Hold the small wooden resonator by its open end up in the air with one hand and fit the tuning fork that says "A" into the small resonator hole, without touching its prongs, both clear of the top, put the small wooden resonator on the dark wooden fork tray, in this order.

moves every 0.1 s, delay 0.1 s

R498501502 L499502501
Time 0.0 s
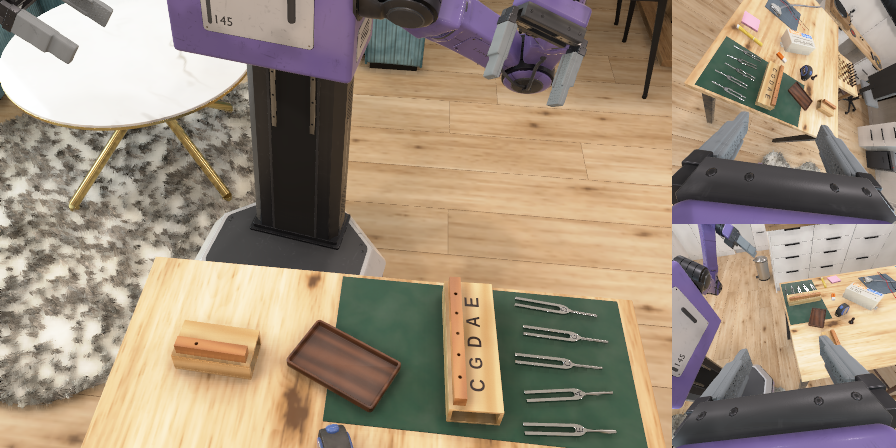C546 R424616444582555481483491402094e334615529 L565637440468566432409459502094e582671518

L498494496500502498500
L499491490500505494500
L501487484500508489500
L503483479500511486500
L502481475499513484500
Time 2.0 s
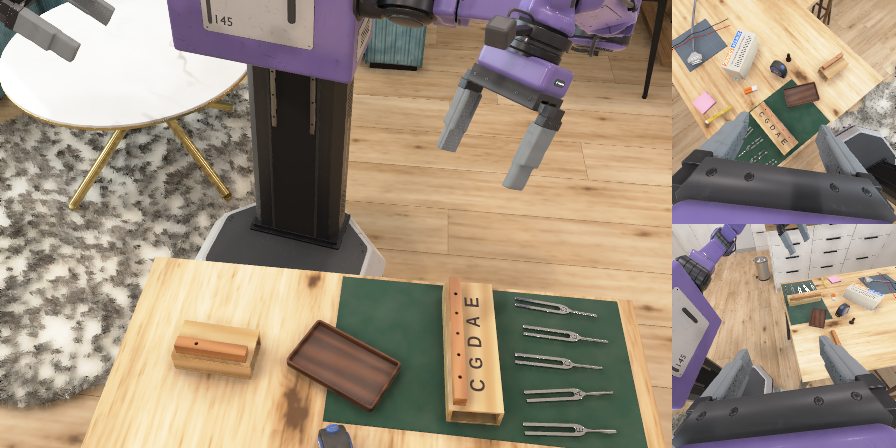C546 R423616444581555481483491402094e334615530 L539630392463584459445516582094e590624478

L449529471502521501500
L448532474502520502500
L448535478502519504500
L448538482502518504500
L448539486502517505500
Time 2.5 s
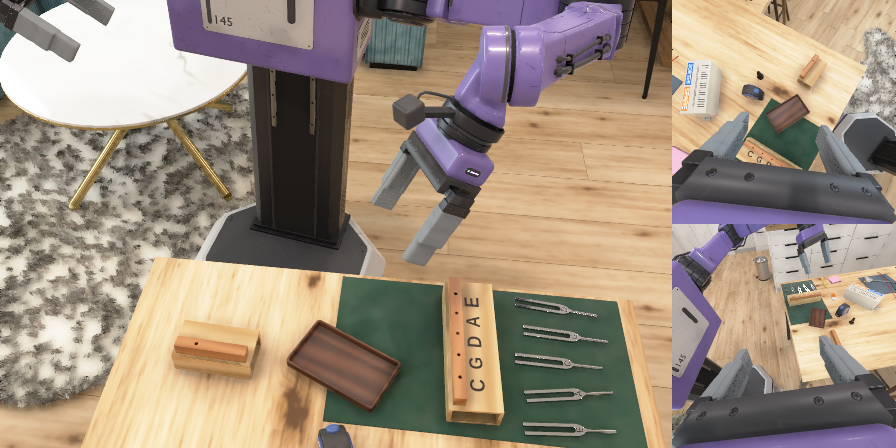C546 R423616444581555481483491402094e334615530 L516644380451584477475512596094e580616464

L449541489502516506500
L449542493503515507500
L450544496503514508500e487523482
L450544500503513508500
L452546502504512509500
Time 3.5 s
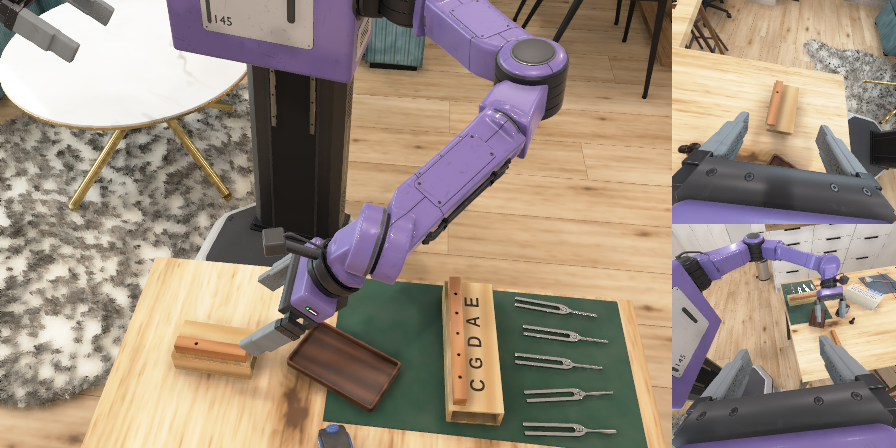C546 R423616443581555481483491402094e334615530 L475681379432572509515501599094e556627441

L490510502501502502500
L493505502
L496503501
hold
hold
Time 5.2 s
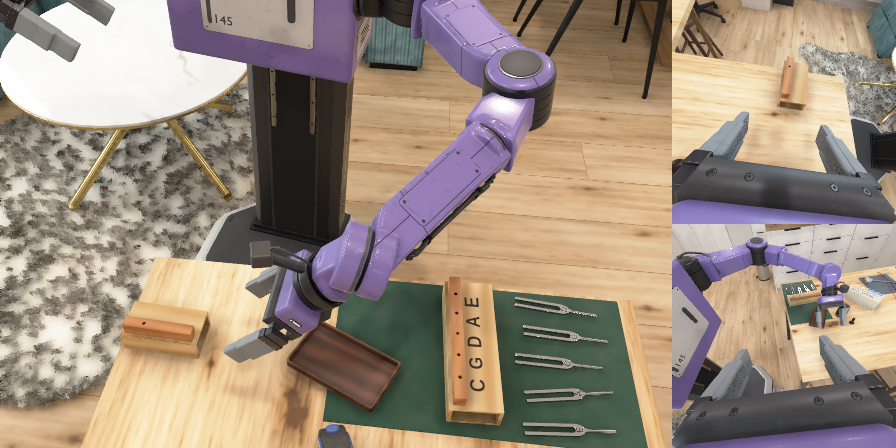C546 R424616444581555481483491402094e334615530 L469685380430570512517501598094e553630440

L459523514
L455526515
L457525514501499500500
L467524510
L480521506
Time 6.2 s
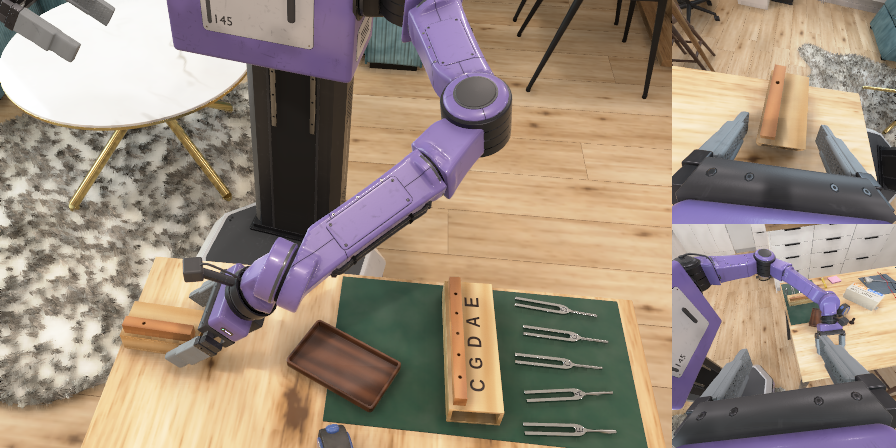C546 R423616444581555481483491402094e334615530 L448701388430570512517500599094e540638436

L499501500500500499460
L499501500500500499460
L499502501500500500460
L498502501500500500460
L498502501500500500490
L498502501501500499490
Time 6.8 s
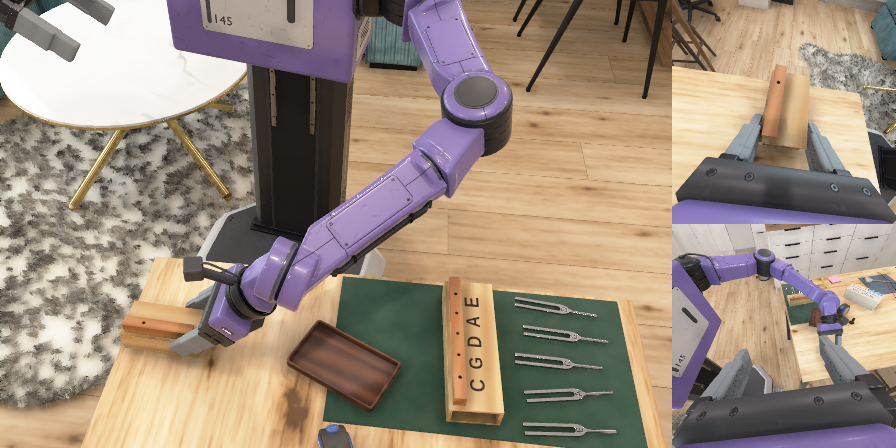C546 R423616444581555481483491402094e334615530 L448701388430570512517500599059e540638436

L498502501501500500490
hold
hold
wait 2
L498497502500497499500
L498491502500492499500
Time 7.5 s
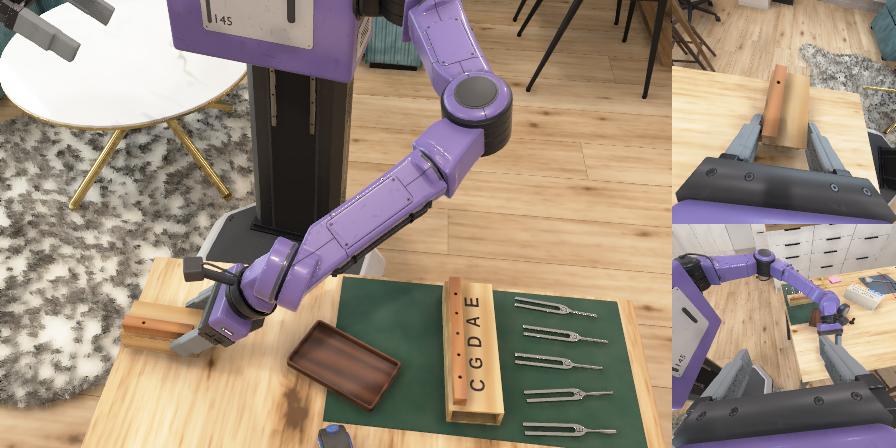C546 R423616444581555481483491402094e334615530 L448701388430570512516500599059e540638436

L499487503500486500500
L501488505500481500500
L502493506501479500500
L501498507501478500500
L500501508501479500500
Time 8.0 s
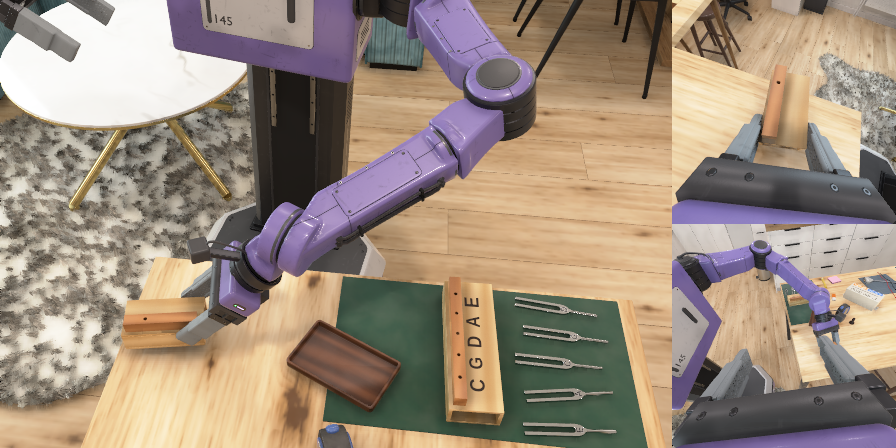C546 R424616444581555481483491402094e334615530 L449696389429571493490500600059e547632437

L500502509502478500500
L501502509502477499500
L502503509501478499500
L502503508501478499500
L502503506500478500500
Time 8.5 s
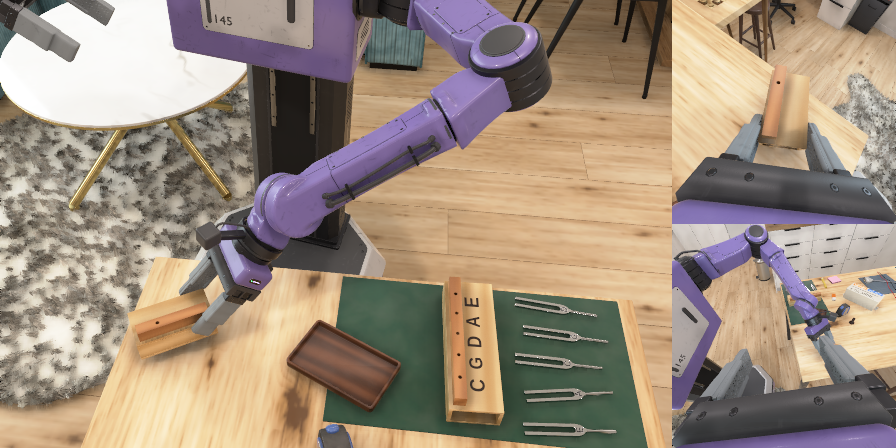C546 R423616444581555481483491402094e334615530 L451696392436571470457500590059e548620438

L502502505500477500500
L502503504500477500500
L501502503499478500500
L500502502499478499500
L499503502499478499500
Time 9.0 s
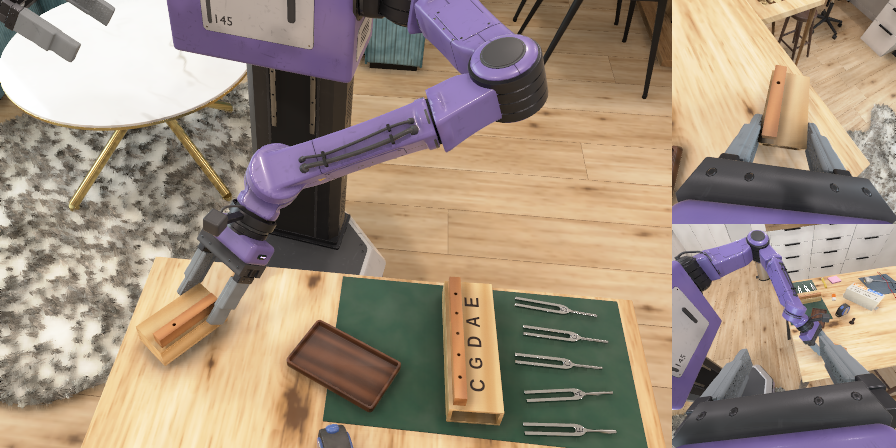C546 R424616444581555481483491402094e334615530 L453696394451571449428499569059e548624438

L499503502500478499500
L499504502500478500500
L500503502500478500500
L500506502500480500500
L500508502500483499500
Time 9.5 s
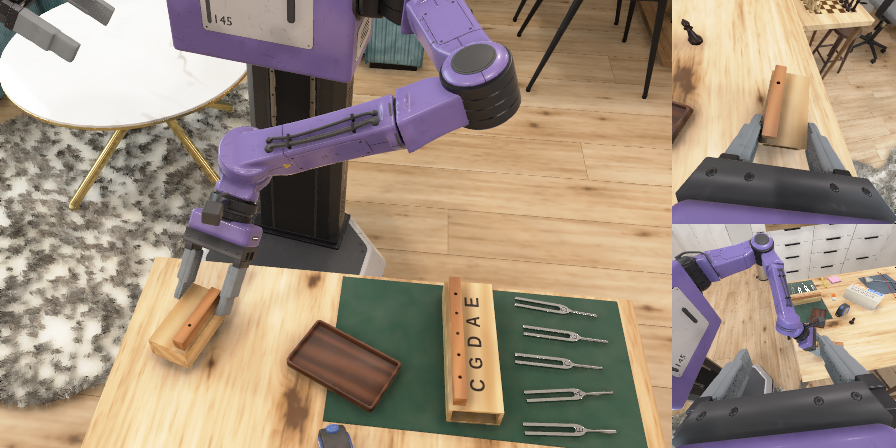C546 R423616444581555481483491402094e334615530 L453697395472571435408499539059e539625435

L499510501500489499500
L499509500
L499508499
L499506499
hold
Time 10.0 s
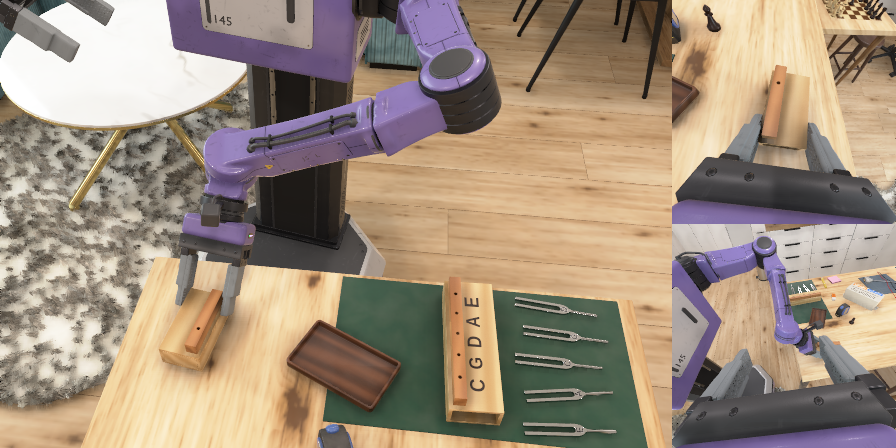C546 R423616444581555481483491402094e334615529 L454700396481571432404500527059e532627434

L498503499
hold
hold
hold
R499506495501503500500 L498503499500500500535
R502511492501507500500 L498501499
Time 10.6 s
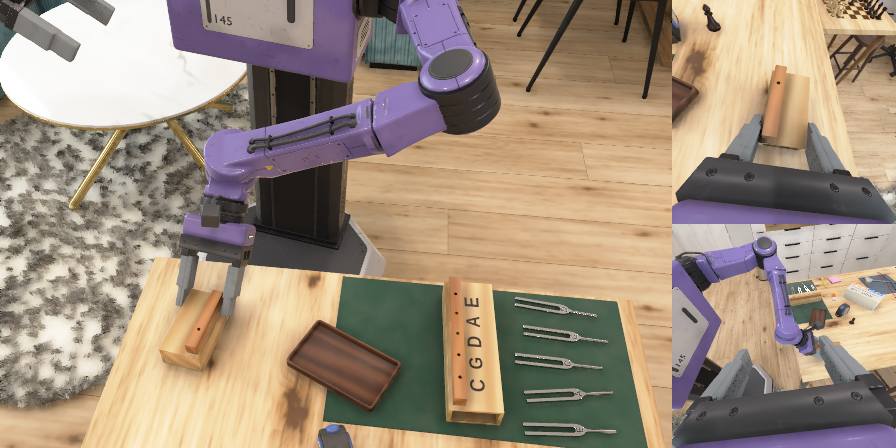C546 R423616444581555481483491402094e334615530 L454701396481571432404500527059e532627434

R505516488501510500500 L499492502
R506518487502513500500 L500480505
R507520486502514500500 L502466510
R507521486502515501500 L504458511500499500500
R507522485502515501500 L512456508500495500500
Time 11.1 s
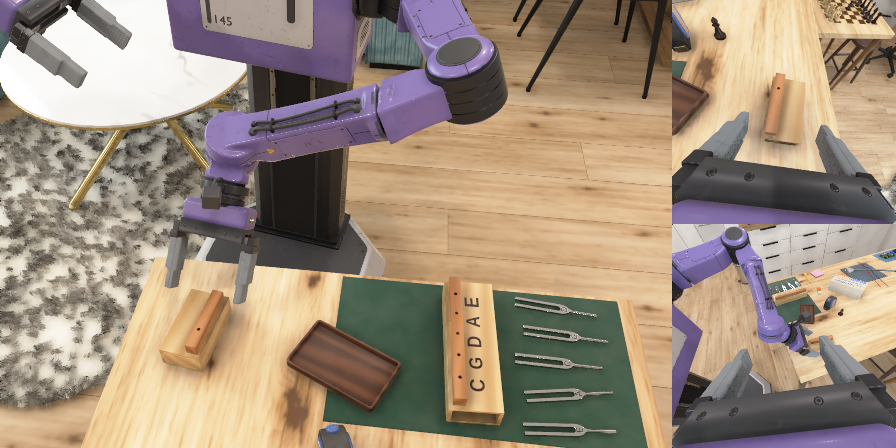C546 R427624438577556468465494406094e334615529 L455692399481571432404500527094e534623434

R507521485502515501500 L523462502501490500496
R507520485502515500500 L534475494501484500500
R506520485502515500500 L541488487500481499495
R506521485502515500500 L545498483500479499500
R505521485502515501500 L545501482500478499495
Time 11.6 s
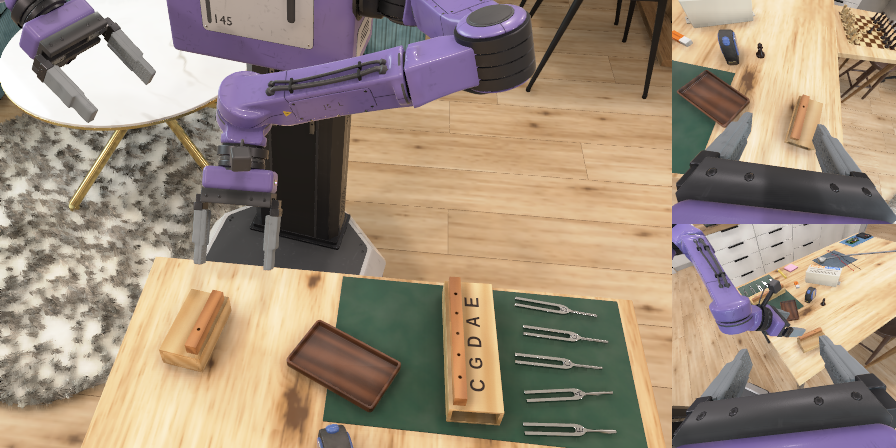C546 R432633431567558453444497417094e335613527 L469679398494571430400499508085e541613438

R505520485502515501500 L546501483500478499500
R504520485502515501500 L546500483500478499495
R504520486502515501500 L546500483500478499500
R504520486502514501500 L546501483500478500495
R505520486502514501500 L545501483500478500500
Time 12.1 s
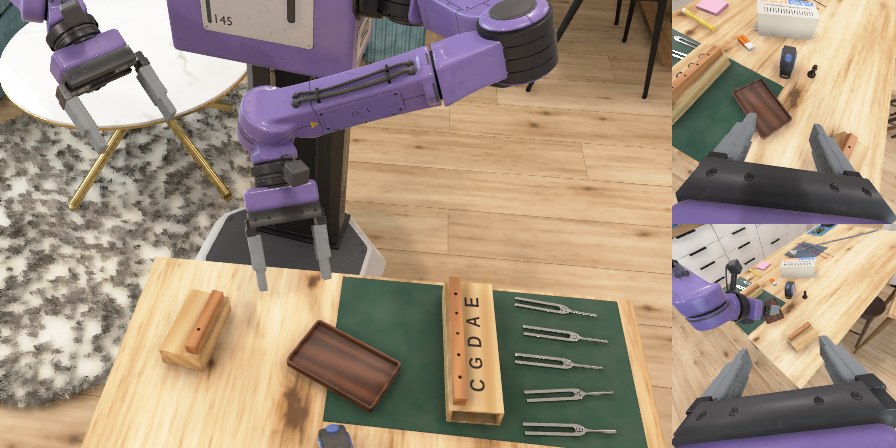C546 R437644424552560440425499434094e340603519 L492678389521571433405499470070e550612441

R505520486502514501500 L545501484500478499495
R506521487502515501500 L545500485500478499500
R506520486502515500500 L545500485500478499495
R505520486502515500500 L544499485500479500500
R505520486502515500500 L543500485501479500495
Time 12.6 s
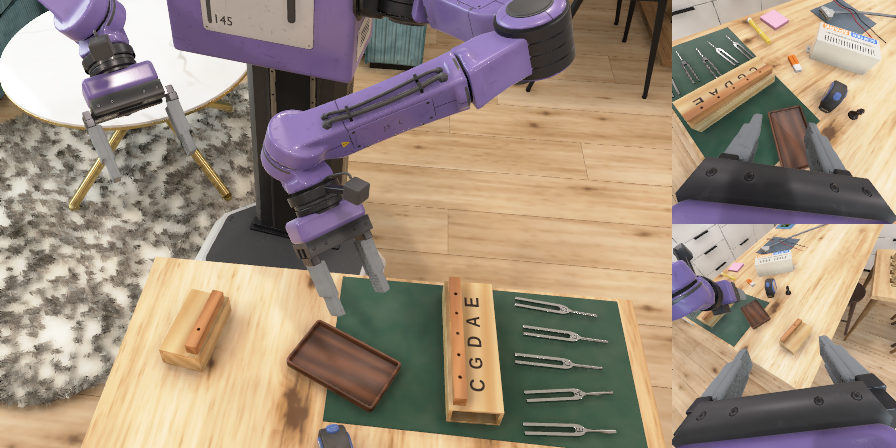C546 R442652419539562432413501451094e346597510 L512678382541571442419500442060e554612443

R505521487502515501500 L543500486501479500500
R506521487502515501500 L543500486500479499495
R505521487501515501500 L543499486500479499500e526516513
R505521487501515500500 L543499487500479499495
R505521487502515500500e563491457 L542499487500479500500
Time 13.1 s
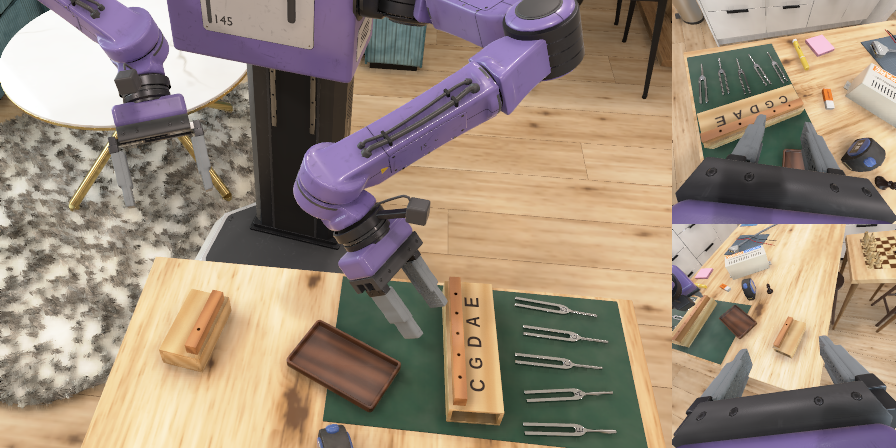C546 R446662412520565427403501475094e358596494 L535678374559571462445500416045e558613445

R505521488502515500500 L542500487500479500495
R505521488502515501500 L542500487500479500500
R505521488502515501500 L541500488500479499495
R505521487502515501500 L540499488500479499500
R505521488502515501500 L540500488500479500500
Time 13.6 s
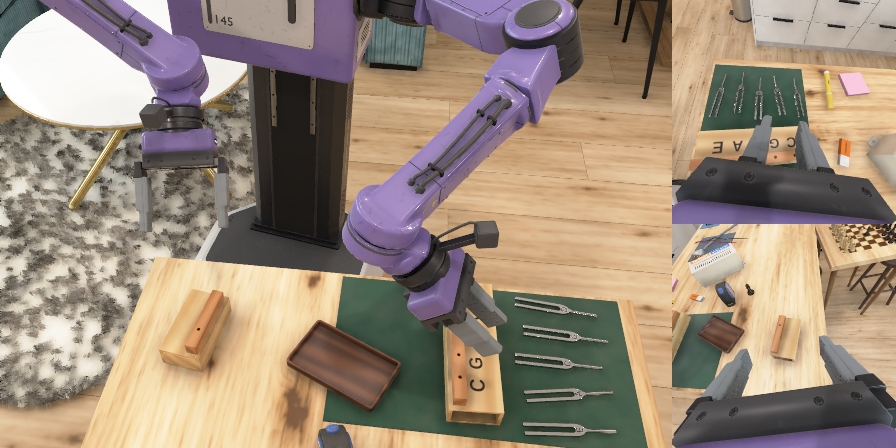C546 R450671407504568427400502496094e370596485 L553678369568571482474500403035e558614444

R505521488502514501500 L541504488500479500500
R505521489502514501500 L541511490500481500500
R504519490501513501500 L534522494500487500500
R504517491501512501500 L526530499500493500500
R502513493500509500500 L516530502
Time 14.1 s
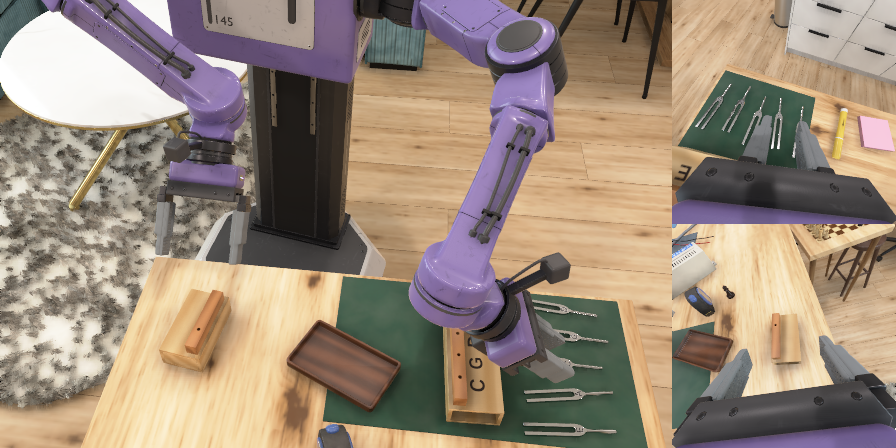C546 R454680402487570430402501519094e385600476 L572683363570571503503501400035e553619441

R500510495500507500500 L510524503
R497506497500504500500 L504515502
R497505498 L500509502
R496503499500501501500
R496502499
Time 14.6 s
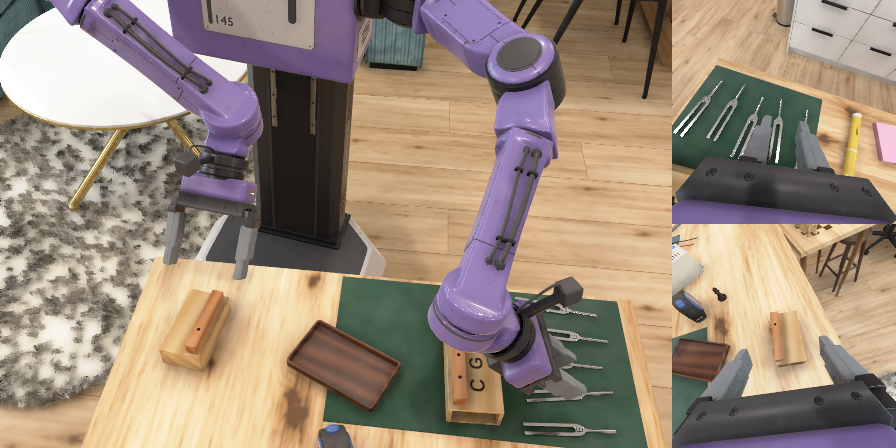C546 R455683400481571432404500527094e392603473 L577692363571571503504500400035e554625440

L497500502
hold
hold
hold
R495507497 L502504503501500500497
R495514495 L508509504500500500492
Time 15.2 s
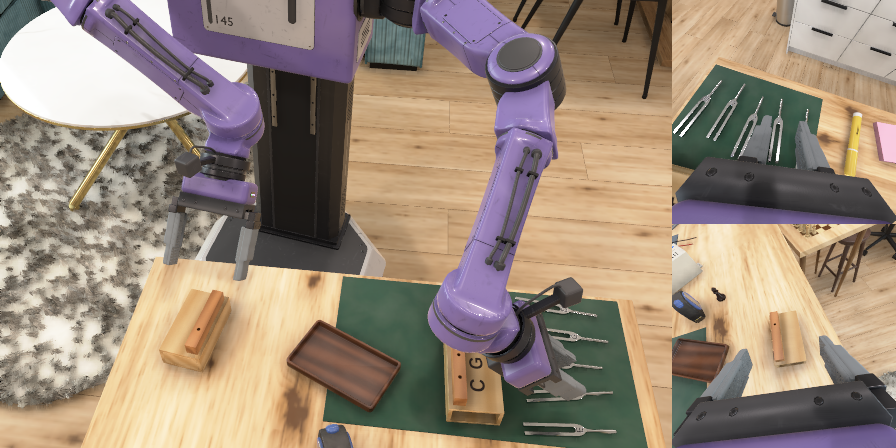C546 R455683400481571432404500527094e392603473 L577692363570571503504500400035e554625440

R494523493 L516515506500499500500
R494527492 L519518507500499500497
R493529492 L521520508
R493527492 L519519508
R493523495 L513515506
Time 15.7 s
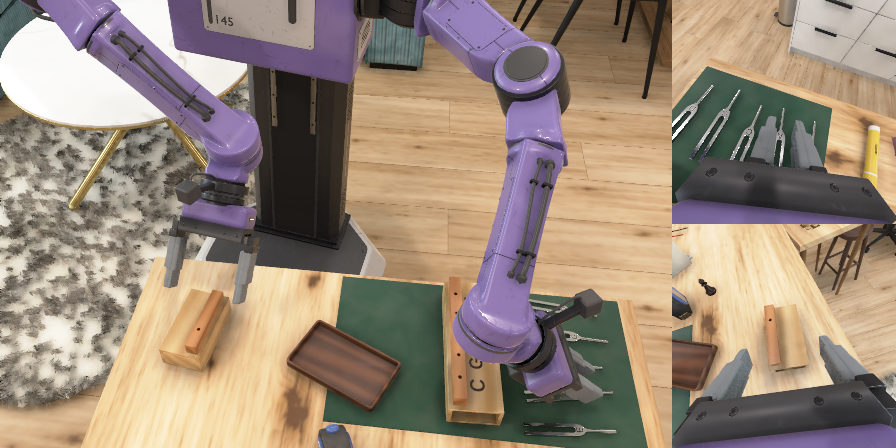C546 R454694397480571432404500527094e393609470 L587700365571571504505500400024e557629442

R495519498499499500500 L506510505500500500500
R496513499 L501506504
R496509499 L499504503
hold
hold
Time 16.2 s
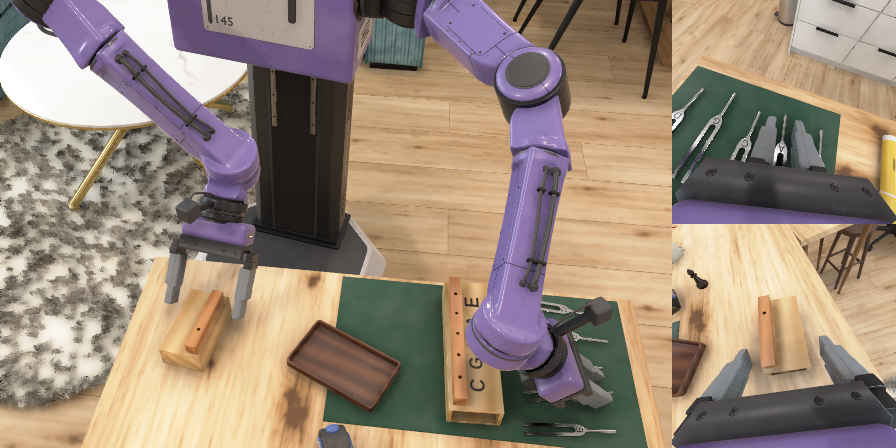C546 R453700396481570432404500527094e395614469 L590704365571571504505500400024e558631442

hold
R497502500500500500460 L497501502501500501476
R497502500500500500460
R496502499500500500460
R496502499500500501490 L496501504500500500500
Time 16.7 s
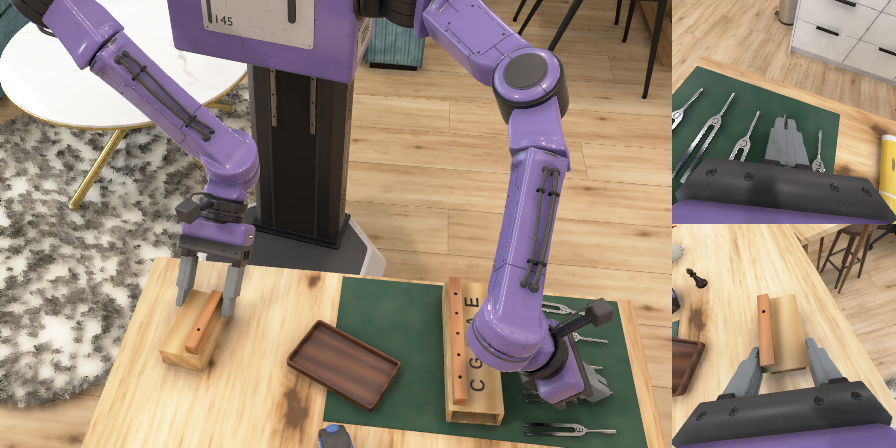C546 R453701396481571432404501527059e394614469 L590704365570571504506500400003e558632442

R496502499500500501490
R497502500500500501490
R497501500 L497500503
R497495500 L497494503
R497487499 L497487503
R496478499499501500500 L497477502
